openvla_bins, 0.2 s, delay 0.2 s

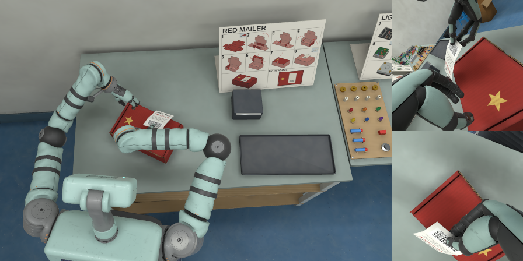R -160 -11 1325, 37 -63 69, -17 68 71, 0, tips 11 32 104, 17 39 104, 3 42 104. L -264 -99 1382, 3 37 93, -96 -24 12, 27, tips 13 -20 104, 18 -59 105, 4 -59 105. Base. Camera 1395, 1 -36 -93

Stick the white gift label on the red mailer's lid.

126 128 128 128 128 128 0 128 128 128 128 128 128 128 128 128 128 128 128 128 128 128 86 128 128 128 128 128 128 128 128 128 128 128 128
